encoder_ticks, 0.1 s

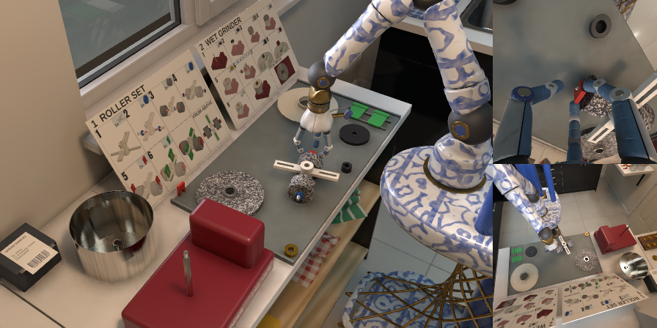R joints 17 29 32 122 -25 36 -72, 436 69 930, -1 1 -100, -24 97 1, 36, tips 0 -28 147, 22 11 147, -22 12 147. Torso joints 587. Base. Camera -33 1182 1961, 39 -63 -67, -84 -54 1
2241,2383,2410,3432,1763,2456,1232,36,0,-28,147,22,11,147,-22,12,147,587,0,0,2048

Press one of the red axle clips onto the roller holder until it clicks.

2260,2368,2429,3425,1786,2480,1210,37,0,-29,147,23,12,147,-24,13,147,587,0,0,2048
